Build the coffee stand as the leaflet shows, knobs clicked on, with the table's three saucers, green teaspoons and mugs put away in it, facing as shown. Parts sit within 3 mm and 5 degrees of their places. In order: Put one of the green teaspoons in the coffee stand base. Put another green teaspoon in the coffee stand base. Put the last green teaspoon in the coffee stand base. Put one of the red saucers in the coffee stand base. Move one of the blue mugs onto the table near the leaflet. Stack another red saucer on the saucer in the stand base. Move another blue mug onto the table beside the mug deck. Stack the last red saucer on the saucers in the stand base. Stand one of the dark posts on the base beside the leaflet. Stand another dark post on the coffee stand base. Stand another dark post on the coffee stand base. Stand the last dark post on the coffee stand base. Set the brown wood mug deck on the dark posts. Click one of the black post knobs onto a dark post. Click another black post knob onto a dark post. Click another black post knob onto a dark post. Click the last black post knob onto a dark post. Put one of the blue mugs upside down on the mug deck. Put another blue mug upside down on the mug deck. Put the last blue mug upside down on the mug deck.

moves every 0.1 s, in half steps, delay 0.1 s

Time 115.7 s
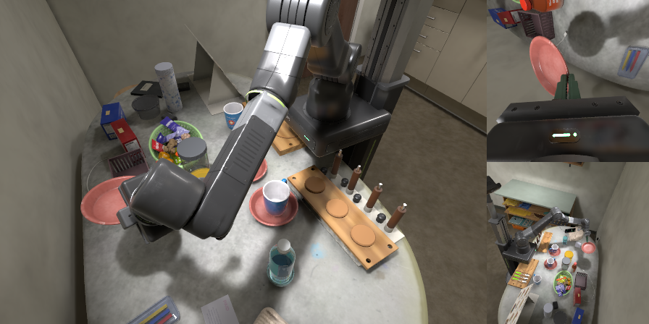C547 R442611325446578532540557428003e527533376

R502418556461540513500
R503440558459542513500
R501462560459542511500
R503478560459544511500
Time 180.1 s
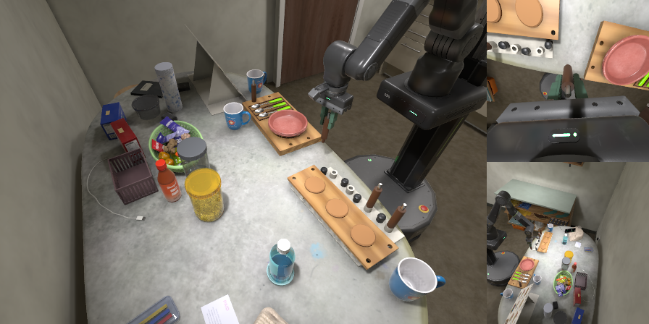C547 R562647432500600500440501580021e616515447

R453498612500526500500
R453498614502526500500
R453500614502528502500
R453500612502528502500
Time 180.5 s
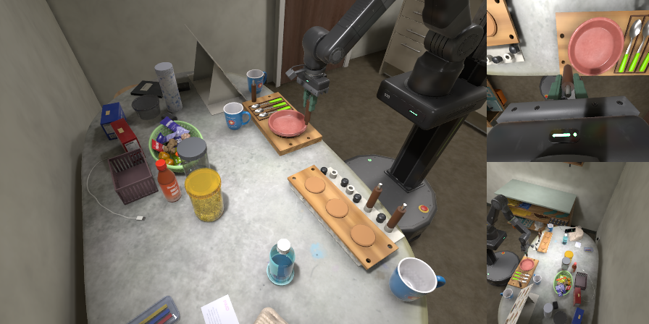C547 R552647458500600500458500591021e608516460

R455498612502526500500
R455498612500526500500
R453500612500526502500
R453500612502526502500
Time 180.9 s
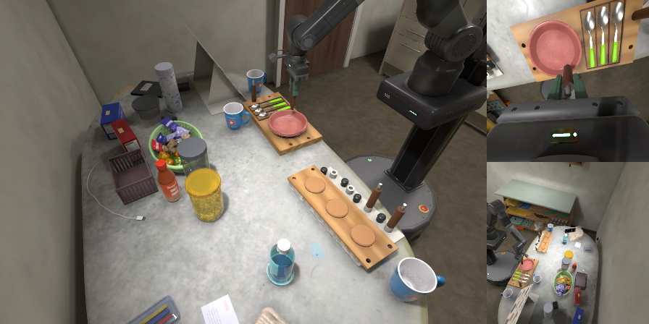C547 R541647483500600499477501597021e601520474

R455502612502526500500
R455506612500528500500
R455514610500526502500
R460528599502522502500
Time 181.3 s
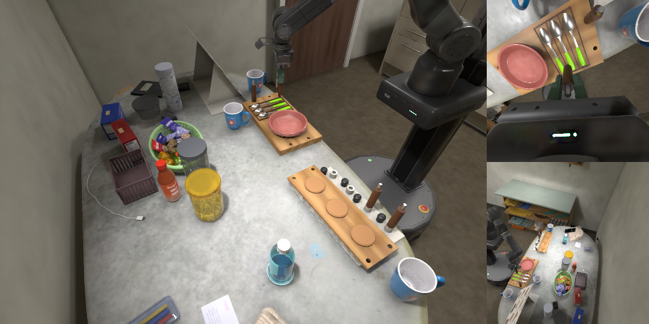C547 R530648508500600499498501600021e593528487

R468542583502520500500
R480546550502514500500
R492540521
R500522504
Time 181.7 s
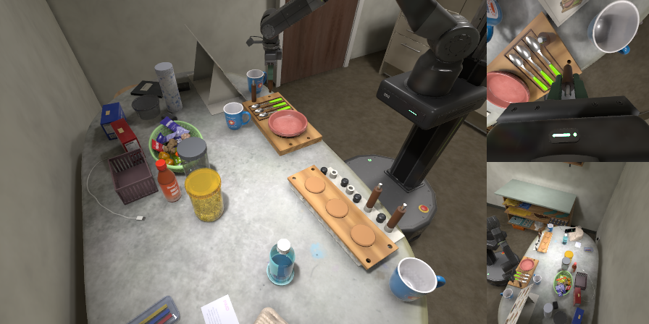C547 R524658523501600500511500599021e586538495

hold
R502498500
hold
hold
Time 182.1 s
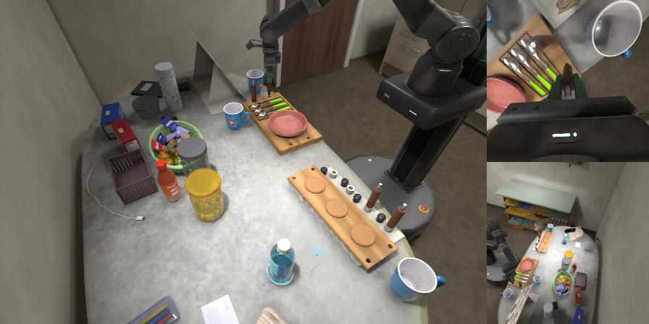C547 R524659524500600501510499599021e586538495

R504502498
R504506498
R504510498
R504510498
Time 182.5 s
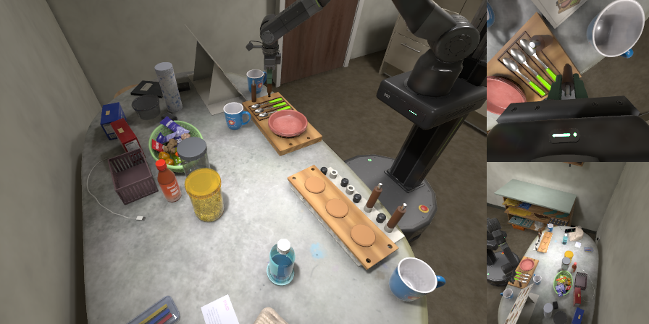C547 R524661524500600501510499599021e585539495

R502508498
R502508500
R502508500
R502510500
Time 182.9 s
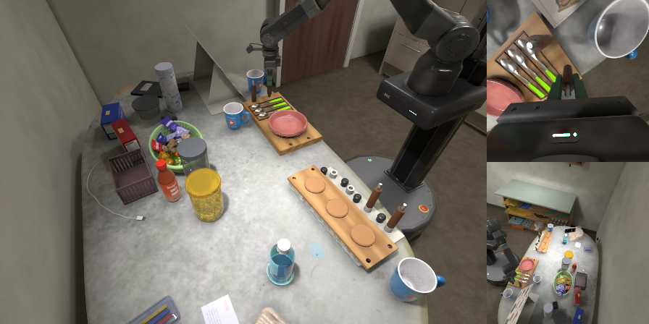C547 R524664524500600500510500599021e584540495

R502510500
R502510500
R502508500
R502508500
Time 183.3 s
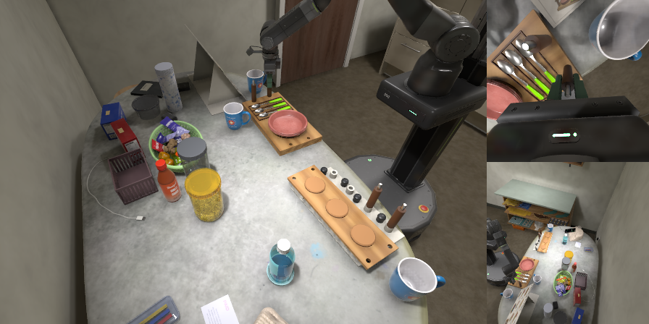C547 R524666524500600500510500599021e583542495

R502508500
R502508500
R502498500
hold
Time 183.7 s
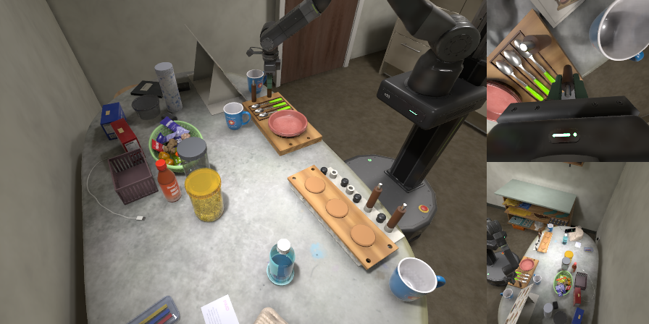C547 R524667524500600500510500599021e583542495

hold
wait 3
R502498500500500500515
hold
hold
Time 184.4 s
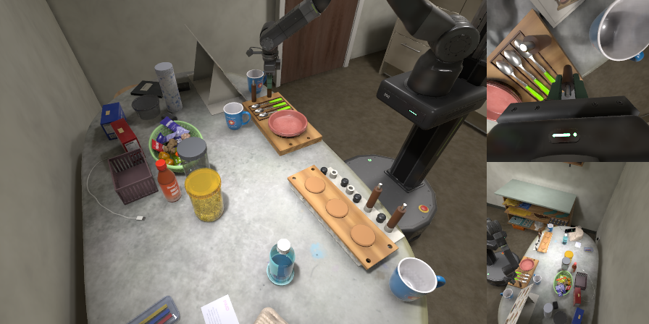C547 R524667524500600500510500599021e583542495

hold
hold
R504498498
hold
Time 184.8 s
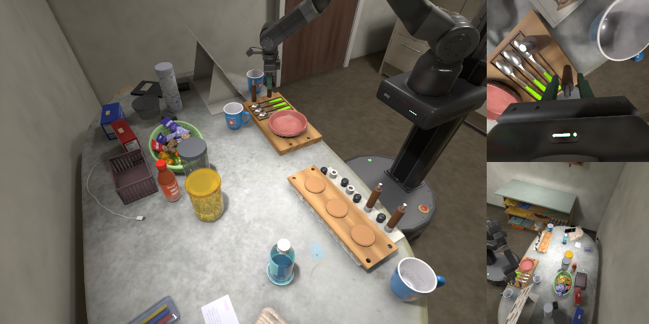C547 R524667524500600500510500599036e583542495

R502482498
R502458500
R507432489
R514412475500496500500
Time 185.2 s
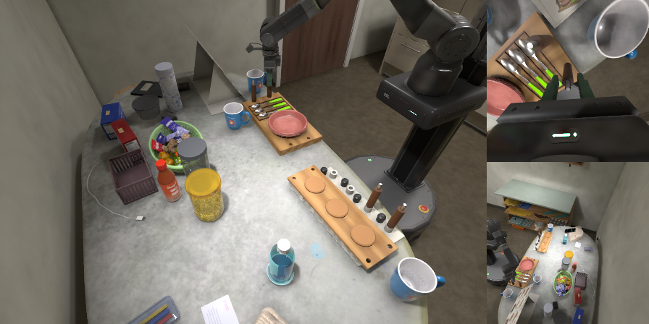C547 R524659523500600500510500599036e586537494

R526424444500488500500
R541456408500480500500
R549480390500478500500
R551490386500476500500
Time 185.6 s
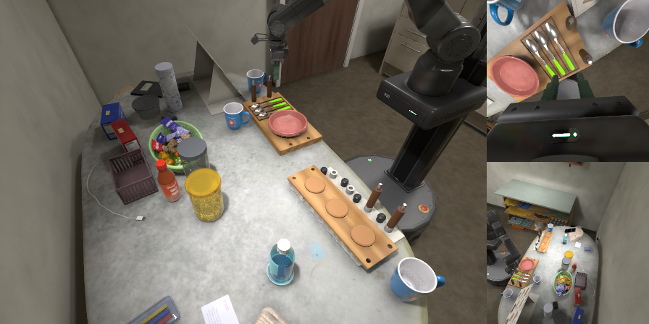C547 R532647505500600500498500600036e596525484

R551494388500476500500
R551494388500476500510
R551492386498476500500
R551494386498476498500
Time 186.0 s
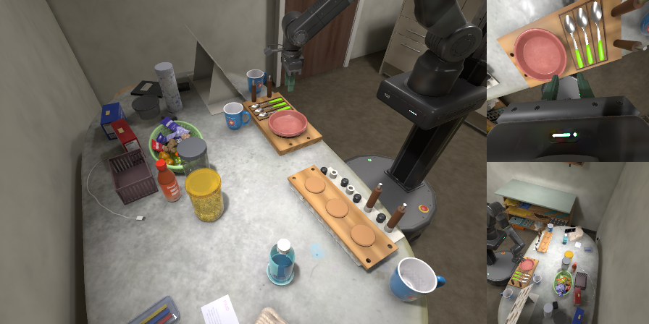C547 R543646480500600501479499598036e604518470

R551494388500476498500
R551494388500478500500
R553494387498478500500
R551494388498476500500
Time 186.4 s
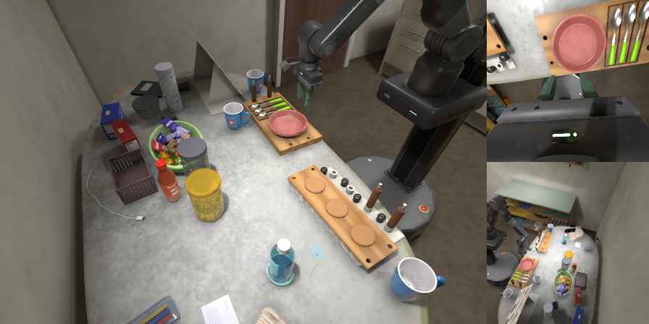C547 R554645454500600501462499592046e612514457

R551494388498476500500
R551494386500476500500
R551494388500476498500
R549494388498476498500
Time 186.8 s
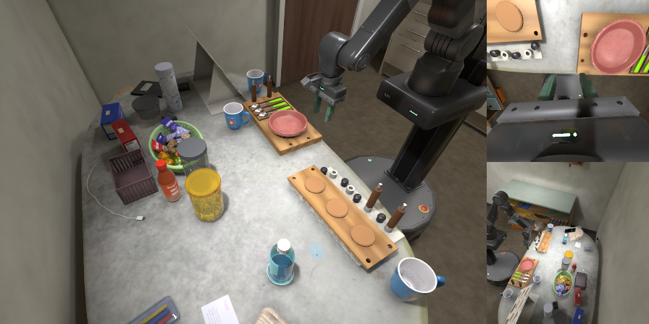C547 R565644429500600501445499584046e620513445

R549494388498476500500
R551494388498478500500
R549494388498478500500
R549494388498476500500
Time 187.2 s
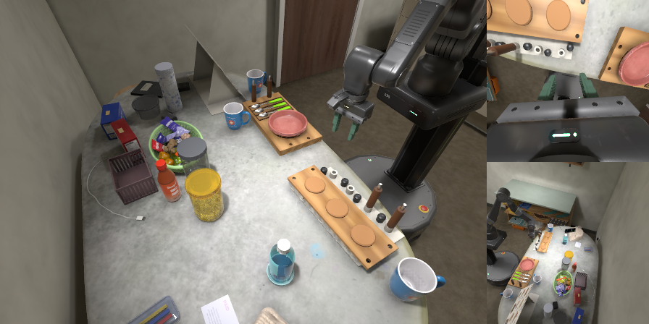C547 R576643404499600501431499573046e628514433

R549496388500476498500
R549496388500476498500
R548500394498478500500
R546508402498480500500
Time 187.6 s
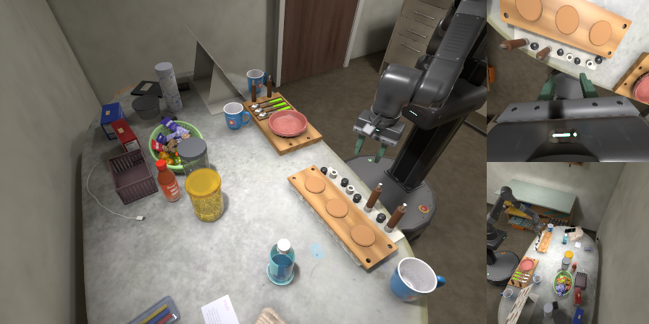C547 R587643379500600501419499559046e635517421

R532518427498484500500
R517530461498490498500
R507524487
hold
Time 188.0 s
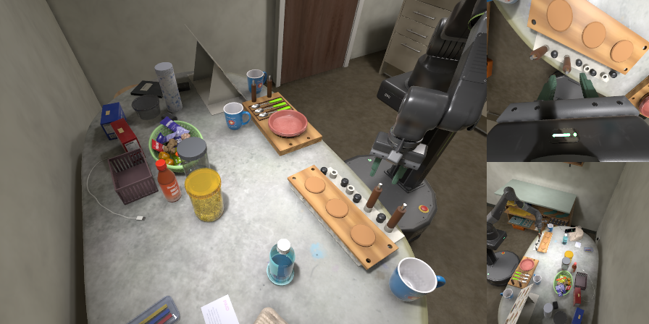C547 R591648368500600500415500552046e636523414

hold
hold
R500516502
R502534502
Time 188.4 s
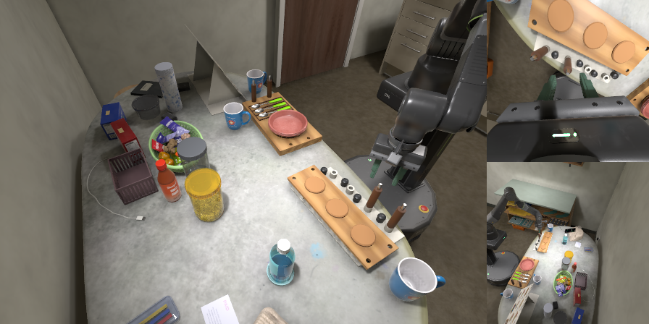C547 R591650368500600500415500552046e635523413

R502546502
R502550502
R500550504
R500546504
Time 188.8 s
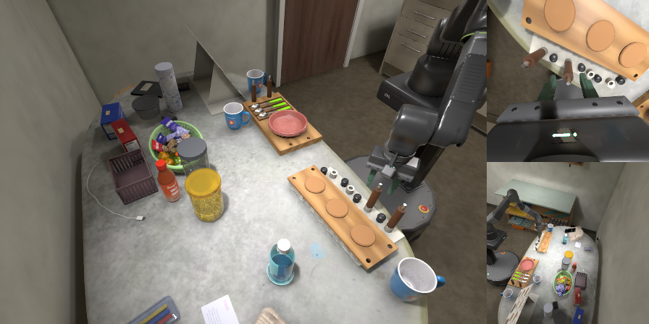C547 R592661368500600500415500552046e632530408

R500536504
R502524502
R502510502
hold
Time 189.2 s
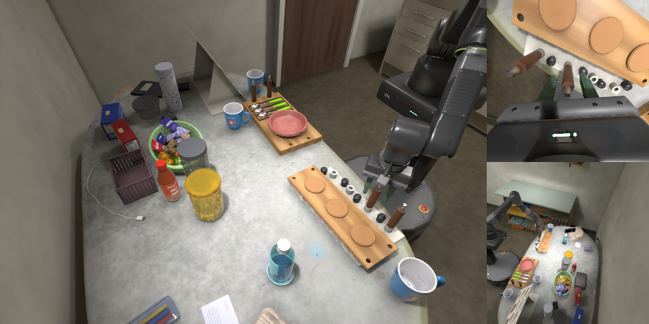C547 R592667368500600500415500552046e631533405

R500498502
R500498502500500502460
R500498502500500502460
R500498502500500500460
hold
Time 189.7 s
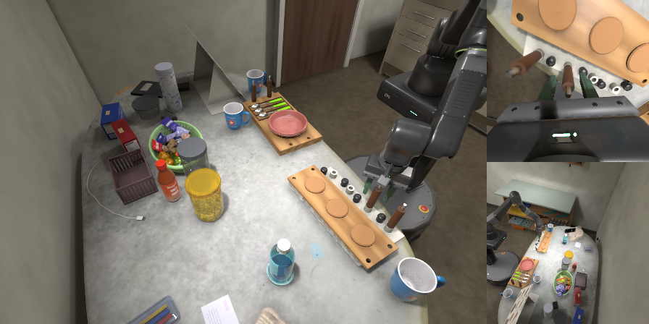C547 R592667368500600500415500552046e631533405

hold
R502498502500500500475
hold
hold
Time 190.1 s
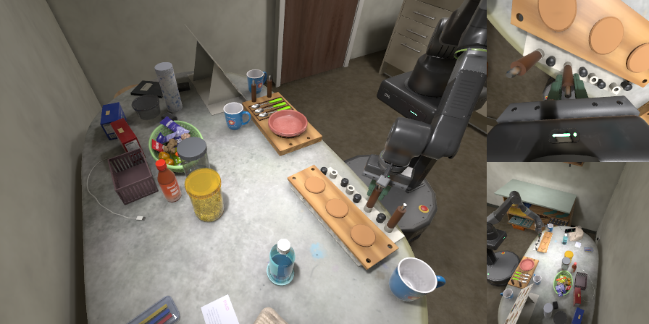C547 R592667368500600500415500552021e631533405

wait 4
R500480502
R498462506
R488450521500504500500
R471450540500510500500
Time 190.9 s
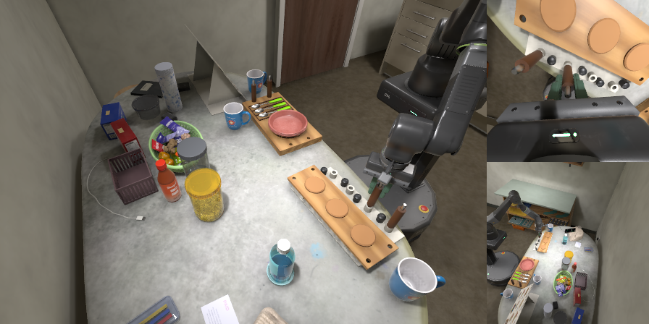C547 R591662368500600500415500552021e632529409

R451466570500516500500
R437482591500522500500
R430492600500524500500
R428496602500524500500
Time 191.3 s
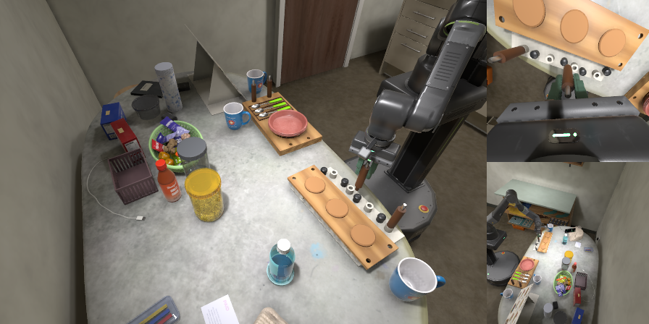C547 R579655384500600500423500564021e624524420

R428496602500524500500
R430496602502524502500
R430498600502524502500
R428498600500524500500
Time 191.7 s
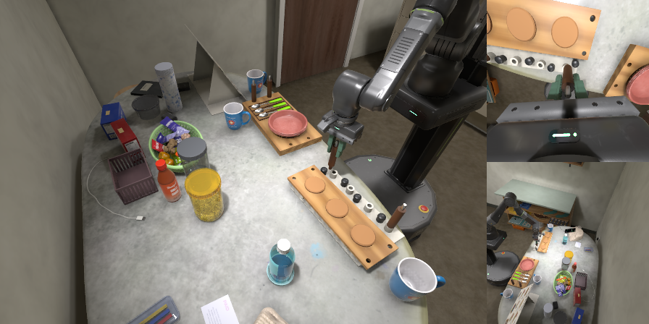C547 R563655407500600500436500577021e614523431

R428498600500524500500
R430498600502524502500
R433502596502522502500
R441510585500520500500
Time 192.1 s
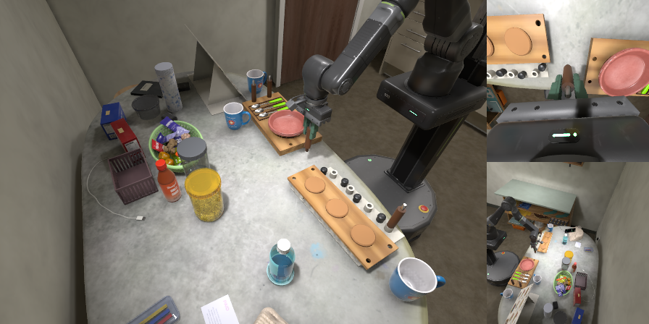C547 R547655429500600500451500587021e603525443

R459520559500514500500
R478524532502508502500
R493516511
hold
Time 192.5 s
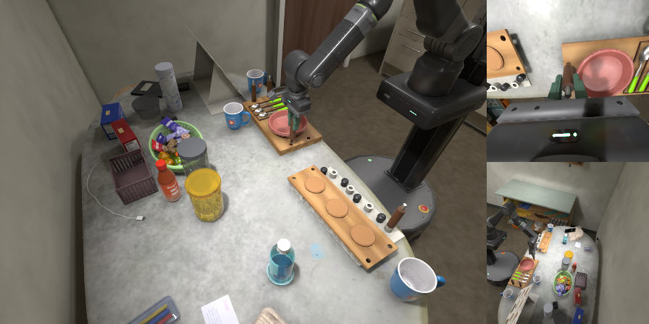C547 R539660440500600501460500591021e597529447

hold
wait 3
R504498500
hold
hold
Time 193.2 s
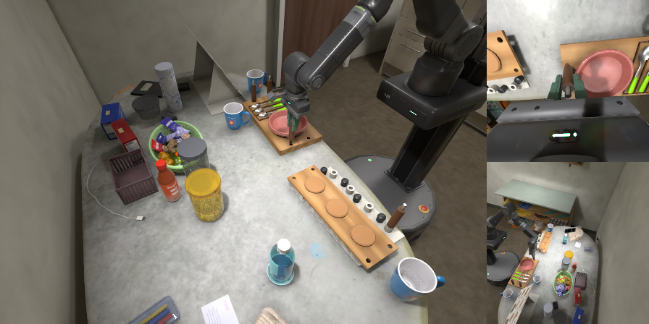C547 R539660440500600501460499591021e598529447

hold
R502502500
R502506500
R502508502
R502510502
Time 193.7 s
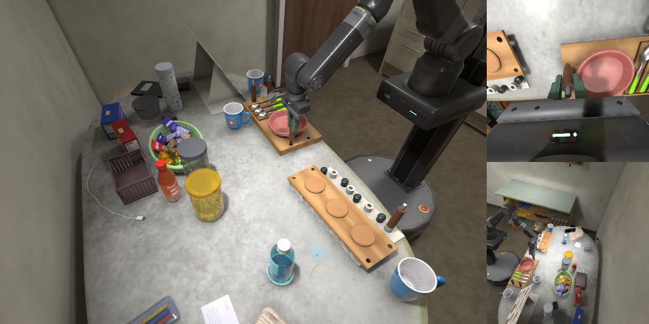C547 R539661440500600501460499591021e597530446

R502510502
R502508500
R502508500
R502510500
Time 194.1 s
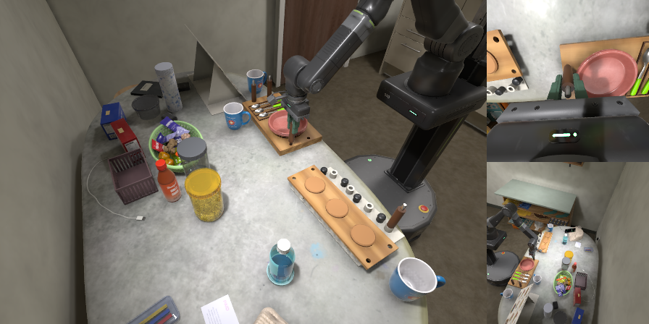C547 R539663440500600501460499591021e596532446

R502510500
R502510502
R502510502
R502510500
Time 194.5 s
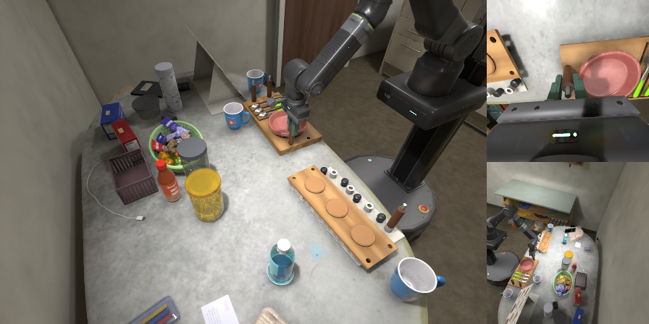C547 R539666440500600501460499591021e595533445

R502510500500500498500
R502508500
R502510502
R502498500
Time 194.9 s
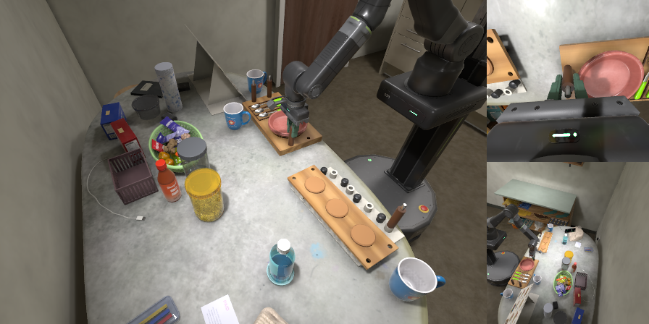C547 R539667440500600500459500591021e594534445

hold
hold
hold
hold
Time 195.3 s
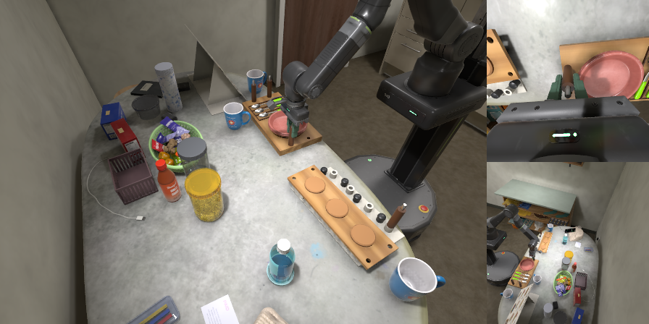C547 R539667440501600501460500591021e594534445

hold
R502498502500500500515
hold
hold
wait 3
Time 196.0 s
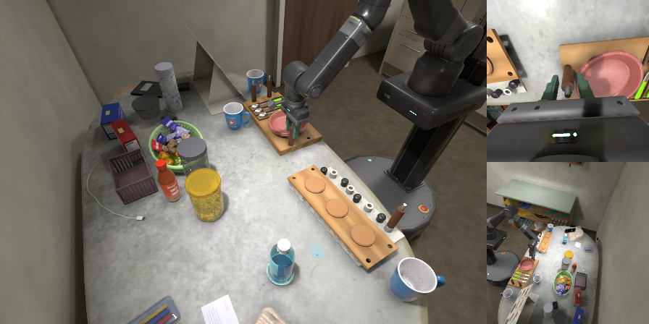C547 R539667440501600501460500591036e594534445

R500488500
R502468500
R506440496
R513416487500498500500
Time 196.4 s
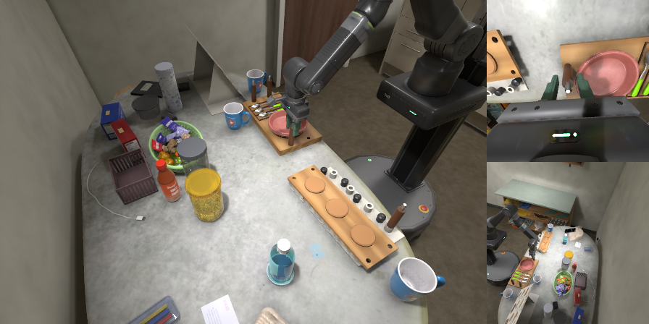C547 R540660440501600501459500591036e598529446

R527420462500492500500
R549448430500486500500
R563472409500482500500
R571484404500480500500
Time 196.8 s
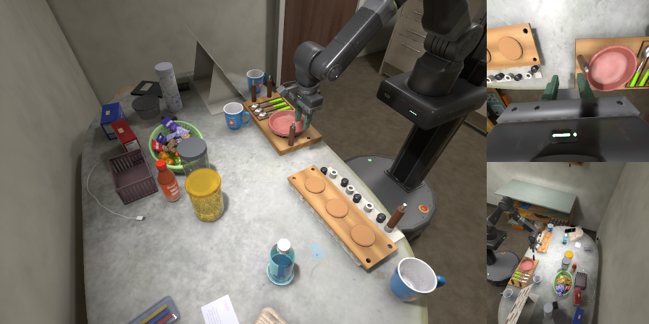C547 R549648426500600501451499587036e610521442

R571490402500480500510
R569492404500482500500
R567492404498482500500
R569492404498480498500
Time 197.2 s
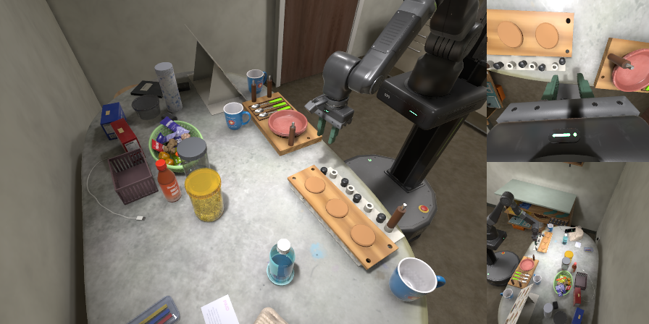C547 R564646404500600501439499579036e620519432

R569492402498482498500
R569492402498482500500
R569492404500480500500
R569492406500480500500
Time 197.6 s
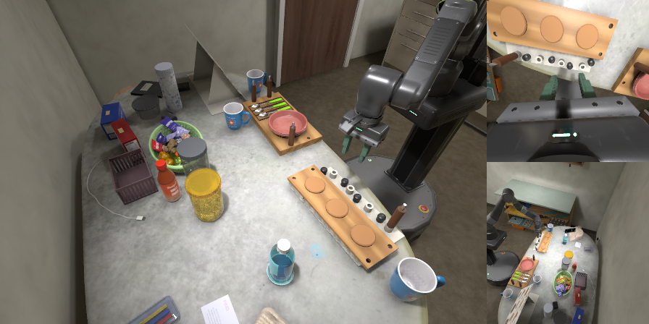C547 R579644382500600501428499569046e630519422

R569492404498482500500
R569492404498482498500
R567498408498482498500
R561504415498482500500
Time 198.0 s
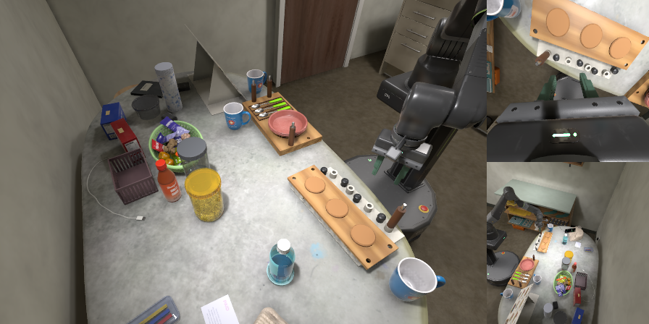C547 R594643360500600500419500558046e639522412

R549514434500486500500
R529524462500492500500
R511524485
hold
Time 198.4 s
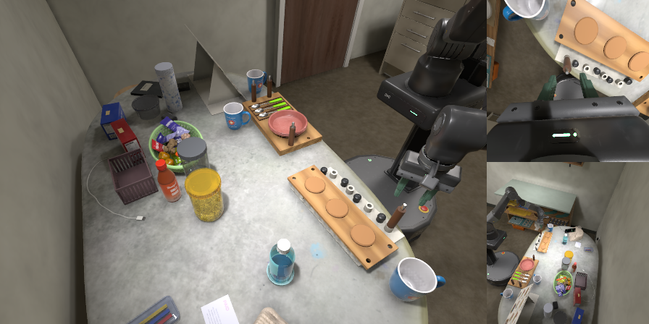C547 R601648350499600501415499552046e642527406

hold
hold
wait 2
R500500504
hold
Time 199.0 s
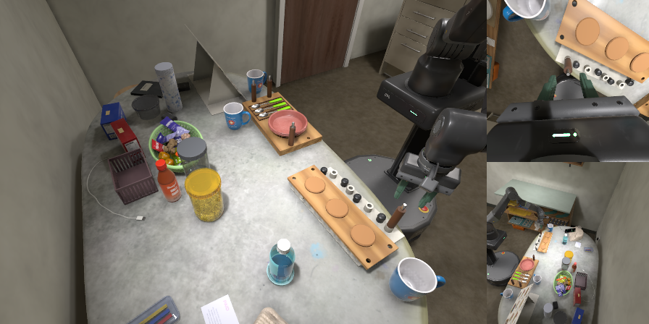C547 R601648350500600500415499552046e642527406

R500498504
hold
hold
R500516504
R502534504
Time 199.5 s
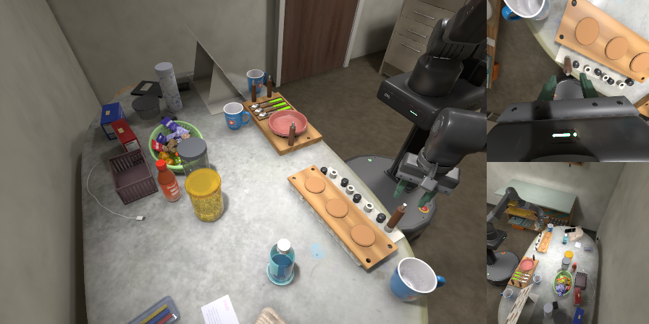C547 R601650350500600500415499552046e641528405

R502546502
R502550502
R500550504
R500546502
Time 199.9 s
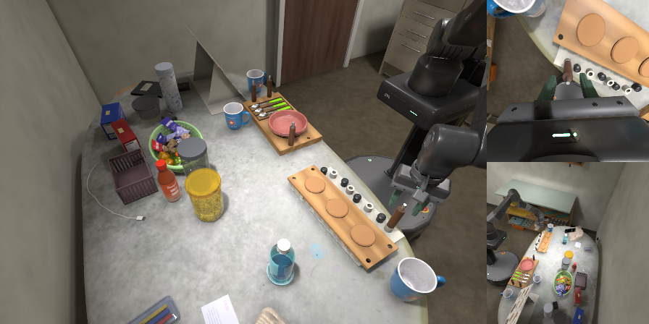C547 R601661350500600501415499552046e640534400

R500534502
R502524502
R502510504
R500502502
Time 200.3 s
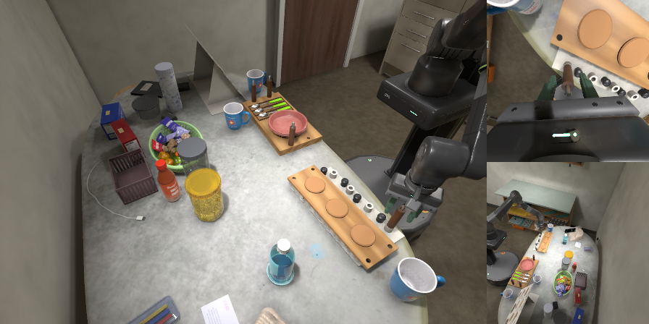C547 R601667350500600501415499552046e639538398

R500498502
R500498502500500500460
R500498502500500500460
R500498502498500500460
R502498502498500500460
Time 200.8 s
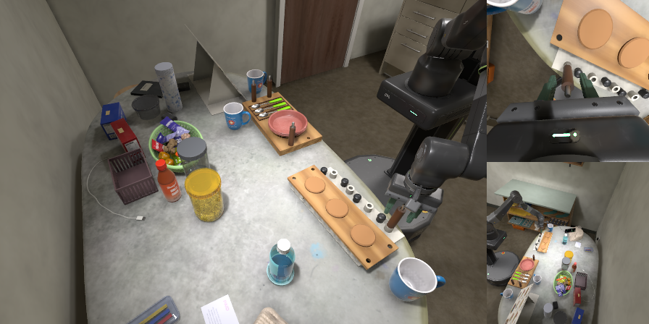C547 R601667350500600500415499552032e638538398

R502498504500500500478
hold
R500498502
hold
hold
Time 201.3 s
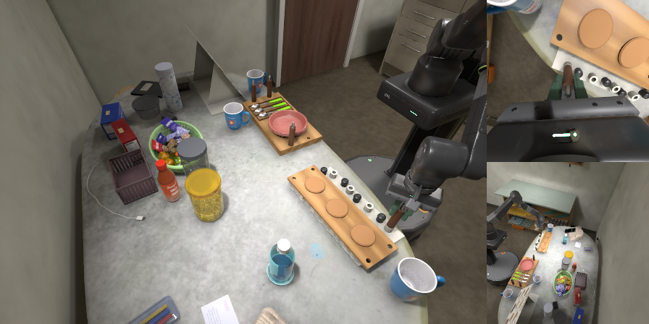C547 R601667350500600500415500552021e639538398

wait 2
R500480502
R498460506
R490450527
R478450554
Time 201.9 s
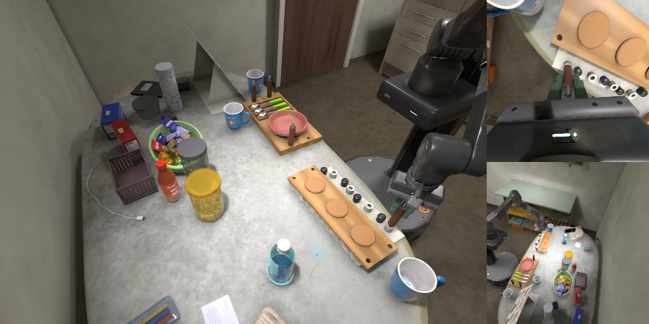C547 R601662351500600500415500552021e639533402

R464464583500502500500
R454482606
R449492616500504500500
R449496616
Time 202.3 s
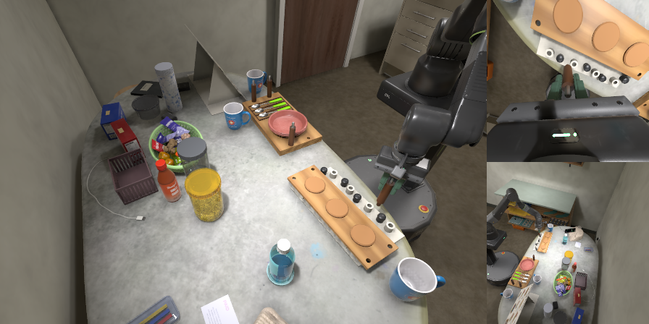C547 R592655371500600500415500553021e633524414

R451498616502502500500
R449496616502504500500
R449496618
R449496618500502502500
